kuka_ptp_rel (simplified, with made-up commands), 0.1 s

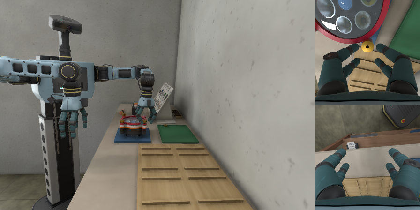R joints 103 41 -100 95 -81 87 102, 501 -164 162, 2 0 -100, -66 75 -1, 87, tips 19 -52 131, 19 52 131, -19 52 131, -19 -52 131. L joints 97 42 -99 88 -85 86 108, 527 204 125, 0 0 -100, 46 89 0, 34, tips 19 26 131, 19 -25 131, -19 -25 131, -19 25 131. Torso joints 705. Base. Camera 1146 -446 422, -62 75 -23, 76 65 5

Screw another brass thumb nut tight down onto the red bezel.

R: GRIP(87.7)
L: PTP_REL {A1 0.04, A2 -0.06, A3 -0.03, A4 -0.17, A5 0.13, A6 0.14, A7 0.95}
L: GRIP(13.5)
L: SET_thumb({thumb_x 0.0, thumb_y -1.0, thumb_z 0.0})
